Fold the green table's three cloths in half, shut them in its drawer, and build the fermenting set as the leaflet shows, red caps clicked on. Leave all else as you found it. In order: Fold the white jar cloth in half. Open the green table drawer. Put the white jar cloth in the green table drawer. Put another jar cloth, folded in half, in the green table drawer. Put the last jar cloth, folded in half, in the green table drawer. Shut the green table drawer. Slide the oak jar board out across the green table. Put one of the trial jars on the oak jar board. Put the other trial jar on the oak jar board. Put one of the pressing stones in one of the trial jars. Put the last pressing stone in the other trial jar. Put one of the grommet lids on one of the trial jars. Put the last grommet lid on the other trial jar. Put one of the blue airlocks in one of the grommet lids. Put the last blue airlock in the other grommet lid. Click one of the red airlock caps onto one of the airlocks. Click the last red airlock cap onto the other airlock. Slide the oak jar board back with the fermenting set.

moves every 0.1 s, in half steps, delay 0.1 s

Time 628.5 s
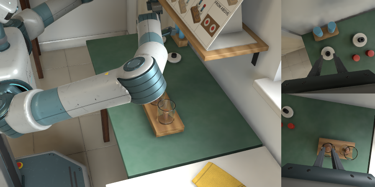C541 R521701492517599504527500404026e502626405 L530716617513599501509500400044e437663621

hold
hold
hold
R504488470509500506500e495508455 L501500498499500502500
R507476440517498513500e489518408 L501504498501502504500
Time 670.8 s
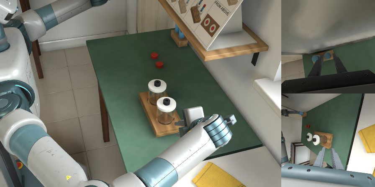C541 R535697428481571568519571432026e475662338 L559709612533594505518499402042e452660607

L514538504e515516483
L508528502
hold
hold
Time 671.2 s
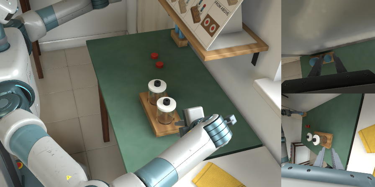C541 R535697428481571568519571432026e475662338 L562715612533594506518500402042e454662606

hold
hold
L498498501501500498460
L498498501501500498460
L498500501500500500460
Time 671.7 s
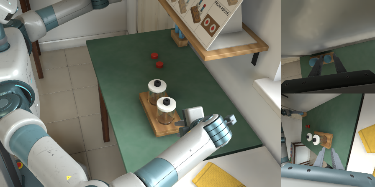C541 R535697428481571568519571432026e475662338 L562715612534594506518500402029e454663606

L498500499500500500500
hold
hold
L498490499
L498478499
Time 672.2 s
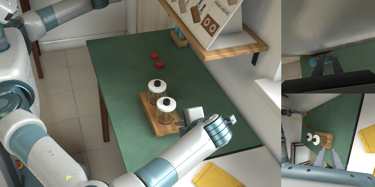C541 R535697428481571568519571432026e475662338 L562715612534594506518500402028e454663606

L498468499
L496464499
L496462499
L498462499
